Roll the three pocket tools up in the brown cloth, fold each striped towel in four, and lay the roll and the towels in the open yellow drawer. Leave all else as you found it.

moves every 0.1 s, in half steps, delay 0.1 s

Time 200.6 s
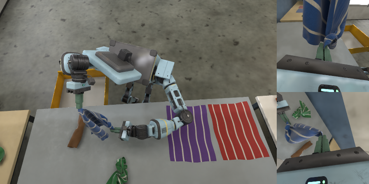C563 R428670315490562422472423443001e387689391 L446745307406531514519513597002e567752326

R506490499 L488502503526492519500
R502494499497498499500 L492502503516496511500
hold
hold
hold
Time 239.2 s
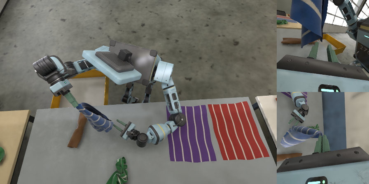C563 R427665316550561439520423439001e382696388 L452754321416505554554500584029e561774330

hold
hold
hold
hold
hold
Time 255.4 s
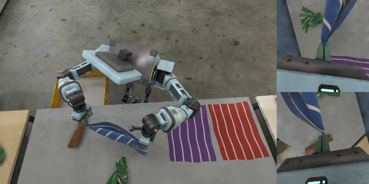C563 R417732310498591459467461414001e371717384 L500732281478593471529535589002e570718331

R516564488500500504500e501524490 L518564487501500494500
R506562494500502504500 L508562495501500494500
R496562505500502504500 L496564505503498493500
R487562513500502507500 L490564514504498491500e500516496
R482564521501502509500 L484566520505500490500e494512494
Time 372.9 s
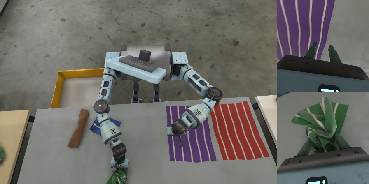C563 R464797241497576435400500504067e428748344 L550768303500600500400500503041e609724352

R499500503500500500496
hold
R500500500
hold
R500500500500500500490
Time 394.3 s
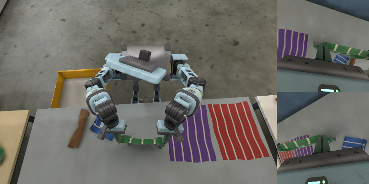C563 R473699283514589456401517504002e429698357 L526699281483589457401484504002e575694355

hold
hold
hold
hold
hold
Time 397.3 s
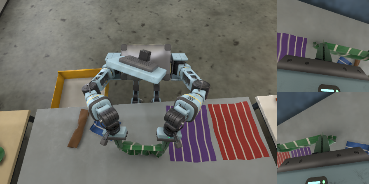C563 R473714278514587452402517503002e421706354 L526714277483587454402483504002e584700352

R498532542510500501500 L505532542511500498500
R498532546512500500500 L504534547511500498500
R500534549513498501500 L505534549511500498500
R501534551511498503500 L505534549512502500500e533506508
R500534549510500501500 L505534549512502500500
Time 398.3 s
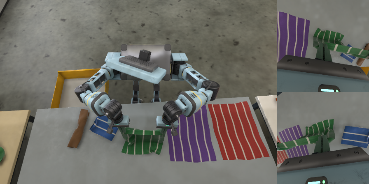C563 R474730302514594469401516503002e407714356 L527730300484594471401485504002e598705354

R500532545512500500500 L503530546512500500500
R501530547512500500500 L502530544512500500500
R503530546512498500500 L502530544511502498500e518506505
R502530544512498500500 L503530543511502498500e516504507
R502530544512498500500 L502530544512502500500
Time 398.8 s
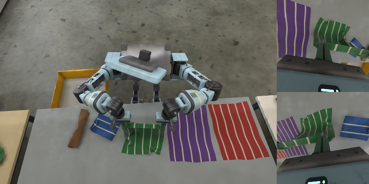C563 R474738314514597478401515504002e403718357 L528738312485597480401485503002e603707355

R502530544512498500500e484506508 L502530544512502500500
R503530546512498500500e485506507 L501530547512502500500
R504530547512498500500 L502530548512502500500
R502532548512498500500 L502532548512502500500
R504534547512498500500 L501532547512502500500
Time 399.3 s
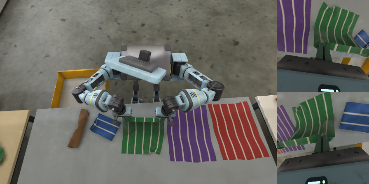C563 R475746326515598489401515504002e398721358 L529746324485598490401485504002e607711356

R503532546512498500500 L500532545510502501500
R503528543512498500500 L500528542509500499500
R502524537510498501500 L502524537511500498500e508506502
R502520529509498499500 L500520531512502500500e506504501
R502512518 L500512519
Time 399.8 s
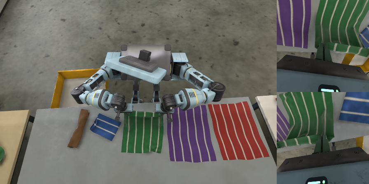C563 R475754337515599498401515504002e396725359 L529753335485599499401485504002e610713356

hold
hold
hold
hold
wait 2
R497508481502500503500 L497508481499500498500
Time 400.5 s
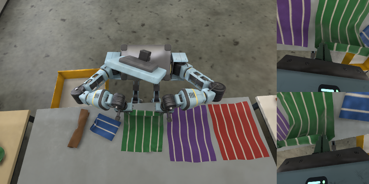C563 R475754338515599499401515504002e396726359 L529754336485599500401485504002e610714356

R493518462501500506500 L496518460497500495500
R493526450501500506500 L494524449496500493500
R492528446500498507500 L493526448496498493500
R493528450498498508500 L494530449496498493500
R493530455498500508500 L496532453496500493500
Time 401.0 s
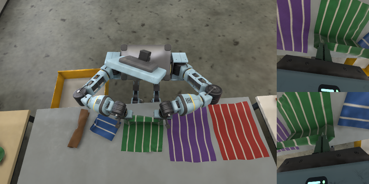C563 R473760325509600500400509503002e400728356 L527760323491600498400491503002e604716352

R494534457500500507500 L497534457496500493500e474506485
R492538458500500507500 L496534460496500493500
R493538459500500507500e515508490 L496536460495500492500
R493538459501500509500e520504490 L498538459496500490500
R493538459499500510500 L498538459497500492500
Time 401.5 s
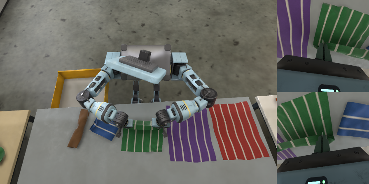C563 R472770314502600501400502503002e405731352 L526770312498600494400498504002e597719348

R493538459498500508500 L498538459496500493500
R493540459498500508500 L498542459495500492500
R492538458499500510500 L498536456495500492500
R493538455499500510500 L498538456496500490500
R492540453497500511500 L499540453496500490500
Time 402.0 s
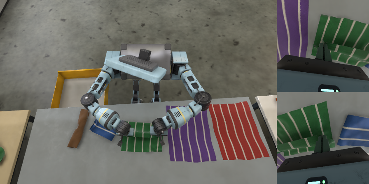C563 R471780302495600500400495503002e412735349 L525780301504600491400505504002e589724344

R494542452495500510500 L500542451495500489500
R494542452495500510500 L500542451494500490500
R492540453497500511500 L501540452494500490500
R491536456497500511500 L501536457494500490500
R491530463496500512500 L503530463495500489500
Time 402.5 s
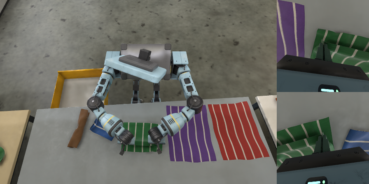C563 R471791290487599497401487503002e422739346 L524791288512598487401513504002e579730340

R493526469495500510500 L504524469495500489500
R492522476 L504520476497500495500
R494518483500500500500 L504516481498500501500
R494512487501500497500 L505512485499498503500
R493510488500500496500 L507510489499498503500
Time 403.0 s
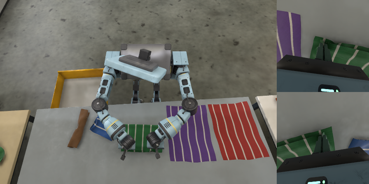C563 R470796284485599496401485503002e426742345 L523796282514598485401515504002e574733340

R494510490 L505510490499500503500
R495510492499502498500 L506508491500500504500
R495506496499502498500
L506500499500498500500
hold
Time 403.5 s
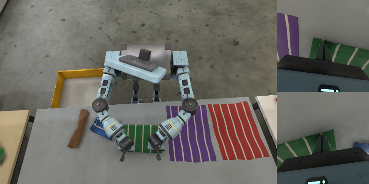C563 R470798282489599495401489503002e426743345 L523798280510598485401511504002e575735339

hold
R496502498500500496500 L506502499500498504500
R496504498500500488500 L503504498500498512500
R497506499500500486500 L503506498500500514500
R497506499499502487510 L502506499501500513510
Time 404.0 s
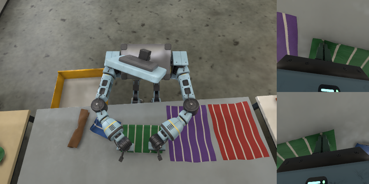C563 R471799282496600495400496503002e423745345 L523798280503599484400504504002e578736340

R497506499499502491506 L504504500501498509506
R494506499501500497509 L506502499500500504507
R496506500 L506502499
R491506501500500500509 L509502499500500500513
R489506502 L510502501
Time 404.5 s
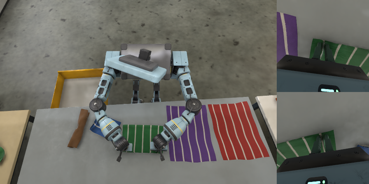C563 R469799282500600495400500503021e421745346 L524798280499599485400500504021e581737340

R489506502500500500507 L510502501500500500508
R489506502 L511502498
R490506499500500500507 L511502498502500499507
R488506500 L509502499
R491504501502502499503 L509502499500498500503
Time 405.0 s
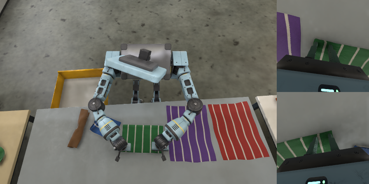C563 R467799282500600494400500503035e419745346 L527798280500599485400500504035e583737340

R491498501 L507496500
R494490501 L507486500500500500500
R494474501 L504472502
R496458505 L502462503500500500503
R493454507 L500464504503500501500
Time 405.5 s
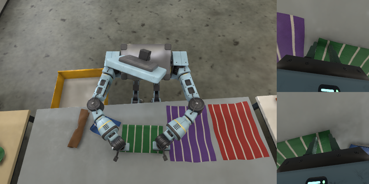C563 R465794282500600495400500504038e417743347 L528793280500599485400500503041e585735341

R488458510501500497500 L500472507
R476458518502500496500 L500476512504500500500e501480502
R464456530504500495500e454478517 L502476518504500500504
R452454537503500493500e440476526 L500478523504500500500
R445452544503500493500 L503480527504500500500
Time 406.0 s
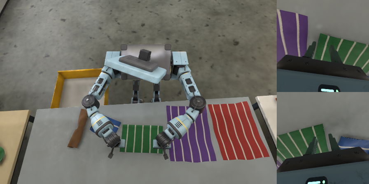C563 R457782288503600496400504504038e407738351 L529786284500599488400500504045e587730342

R439456550503500493500 L501482528507500500500
R437458554503500493500 L501484528507500500503
R435460555504500495500 L501486528
R438464555504500495500 L504490528504500500500
R443472557 L503494527506500501500
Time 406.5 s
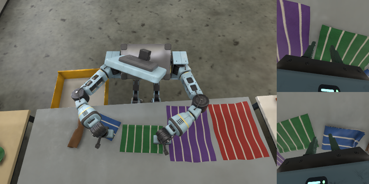C563 R440771303508600499400508504038e388736363 L529782292500600493400500504048e590728343

R447476559502500496500 L500500523506500501503
R447478566e445494558 L500502523504500500500
R445480574e442490569 L502504525504500500500
R446482579 L500502523504500500500
R450484574 L501504521504500500500
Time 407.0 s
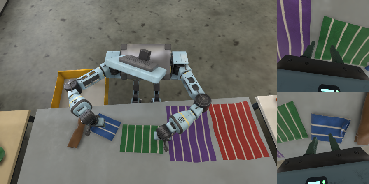C563 R425765321510600499401510504038e373734380 L530783298500600497400500504051e593728344

R462490557 L501506516504500500500
R475494539 L499504510504500500500
R488498519 L500502504
R496500505
R500500500
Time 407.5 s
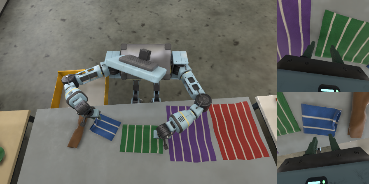C563 R418764330510600499401510504038e368735389 L530784301500600500400500504051e594729344

hold
Re501510494 L500504500e502510499
L498528497499498503500
L497552492500498504500
L497556492500498504500
L498552497
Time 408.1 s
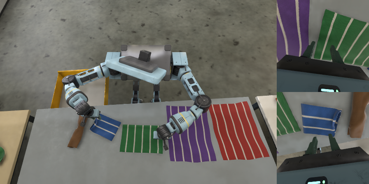C563 R419763330510600499401510504038e368736388 L529791299498600500400498503051e594735343

L499538498
L500526500
L500518500
L500514500
L500508500
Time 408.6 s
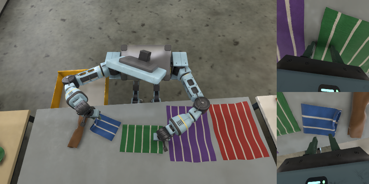C563 R419763330510600499401510504038e368736388 L529799299497600500400497502051e594739343

L500506500500500500494
L499506498501500502500
L497506499501500502489
L497506499
L497506502500500500492
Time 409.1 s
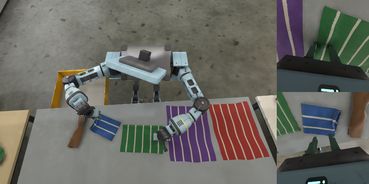C563 R418763330510600499401510504038e368736388 L529799299496600500400496502039e594739343

L494506501
L496506500500500500495
L493506500501500502500
L491506501501500502494e494494499
L491506501e494496499
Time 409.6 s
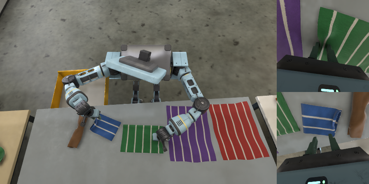C563 R419763330509600499401510504038e368736388 L527799299494600500400494502021e593739343

L491506501500500500495
L491506501501500502500
L494506501501500502494
L494506501
L491506501501500502495
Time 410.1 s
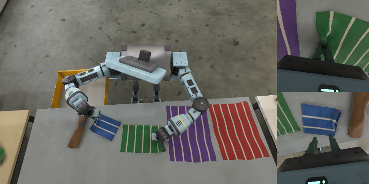C563 R419763330509600499401510504038e368736388 L525799299493600500400493502011e592739342

hold
L494506501
L495506503501500502500
L497506502
hold
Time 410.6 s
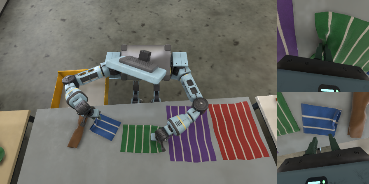C563 R419763330510600499401510504038e368736388 L524799299491600500400491502007e592739342

L498504501
L496496500
L491484501
L488470500
L488464500498500501490
L490468499
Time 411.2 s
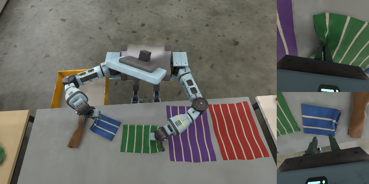C563 R418763330510600500401510504038e368736388 L522795299491600500400491502005e591737342

L493476500
L496486500
hold
hold
hold
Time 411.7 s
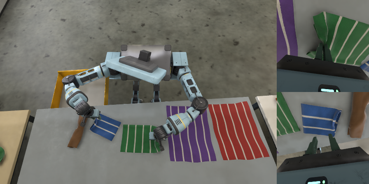C563 R419763330509600499401510504038e368736388 L521790299491600500400491502004e590736342

hold
L484484501501502497500
L468466501500502493500e461472494
L454452503499502491500
L450450503500502493500
L446454503500500496500
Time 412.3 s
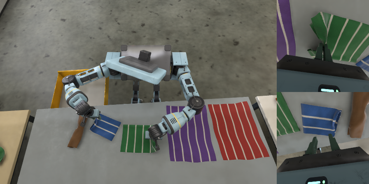C563 R418764330509600500401509504038e368737388 L512781300496600500400496503004e580730341

L446462503500500496500
L443466503500500496500
L440472502500500496500
L438486503499500498500e437488504
L440500502499500503500e447496505
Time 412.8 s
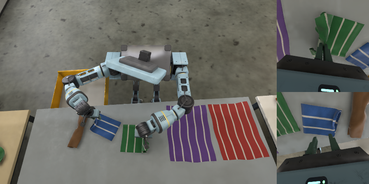C563 R418763330509600500401509504038e368736388 L496774301499600500400499503004e562726341

L444518502499500506500
L446536503500500507500
L446544503501500509500
L447548502501500509500
L444550502499500510500
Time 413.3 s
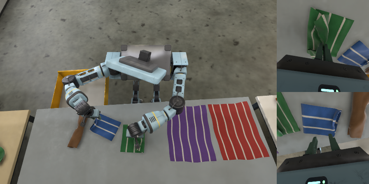C563 R419763330509600499401509504038e368736388 L481783302493600501400493503004e551732341

L446550503499500510500
L452546502499500510500
L459538502499500510500
L471528502
L479518501499502503500e485504507
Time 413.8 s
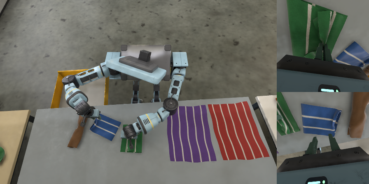C563 R419763330509600499401509504038e368736388 L469794302485599501401485503004e543740342

L486512500499500503500
L488508500500500504500
L494506501
hold
L500500500
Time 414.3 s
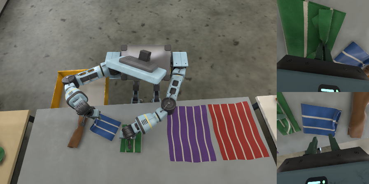C563 R419763330510600499401510504038e368736388 L467796303483599501402483504004e542740343

hold
L500500500500500500510
L499500498500500500505
L497500499499500503506
L493500500
L491500501500500504520
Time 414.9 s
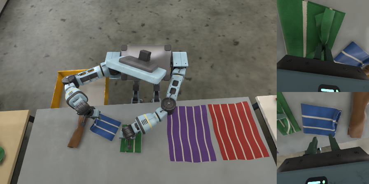C563 R419763330509600499401510504038e368736388 L466796302482598501402482504020e542740343

L488500500500500504500
L488500500500500504500
L484500501500500504500
L482500502500500507500
L478500502500500507500
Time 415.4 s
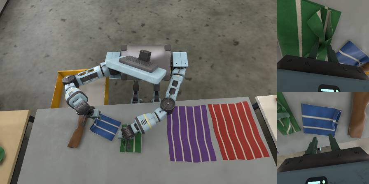C563 R418763330510600499401510504038e368736388 L462796303477597501403477504029e540742343

L477500500500500507497
L484500501
Le501514502
hold
L496502500499500503500e500520500
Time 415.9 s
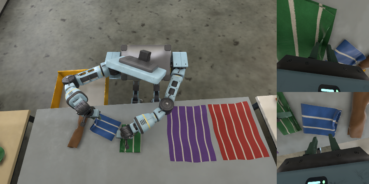C563 R419764330509600500401509504038e368736388 L459796303474596501404474504026e538744344

L484500501500500507500e494520501
L478500502501500509497
L479500501500500507497
L486494500500500507500
L490486499501500509500
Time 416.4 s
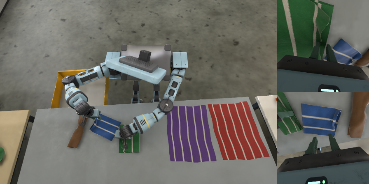C563 R418764330510600499401510504038e368736388 L455795303468595501406467504023e537747345

L494472499501500509500
L497456499500500507503
L506448501499500503506
L522450501500500496500
L546452497500500488504
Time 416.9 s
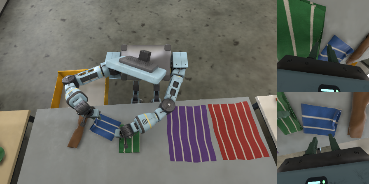C563 R418763330510600499401510504038e368736388 L456784303464593501407464504029e540743343

L576454497501500483500
L588460497500500481505
L579470498500500481500e543470490
L551482499500500486500e523474495
L522494498
